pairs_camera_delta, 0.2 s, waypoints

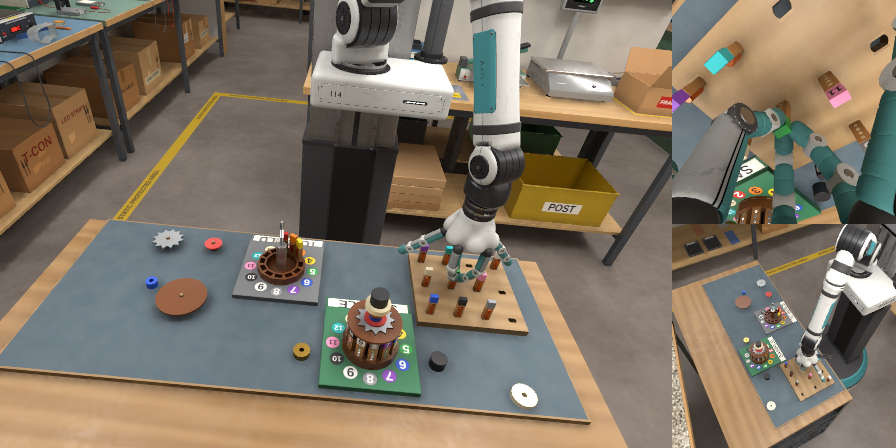R 247 98 847, -9 79 60, -6 60 -80, 7, tips 0 -12 147, 111 -36 131, 7 9 147, -6 8 147, -112 -37 130. Base. Camera 639, 8 -79 -60

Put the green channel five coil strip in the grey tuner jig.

position x=+0 y=-1 z=-2 grip=-7 thumb thumb_x=+0 thumb_y=+14 thumb_z=-8 index index_x=-6 index_y=+2 index_z=+5 middle middle_x=-8 middle_y=-10 middle_z=-6 ring ring_x=+8 ring_y=-11 ring_z=-7 little little_x=+6 little_y=+3 little_z=+5 | base forward=+0 left=+0 turn_left=+0.0
